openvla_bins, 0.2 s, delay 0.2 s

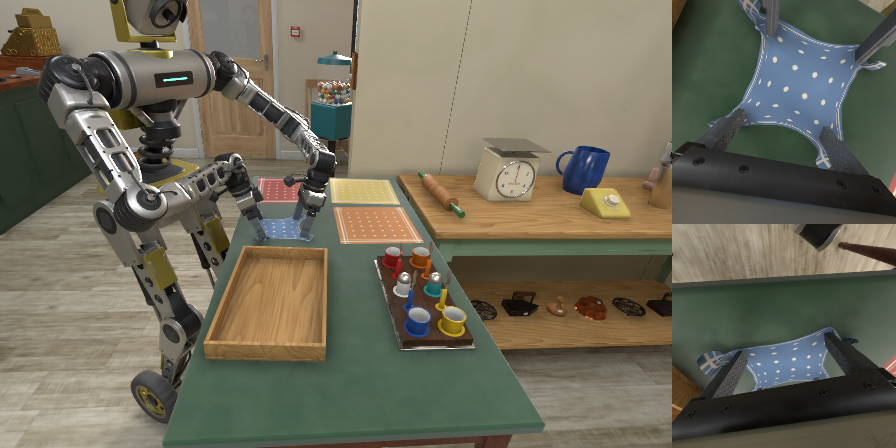R -230 3 1110, 31 80 52, -26 -46 85, 108. L -110 1 1125, -35 87 35, -28 -46 85, 105. Base. Camera 543, 4 -89 -46

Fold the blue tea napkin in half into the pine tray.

126 126 131 128 128 128 252 128 128 128 128 128 128 246 128 128 128
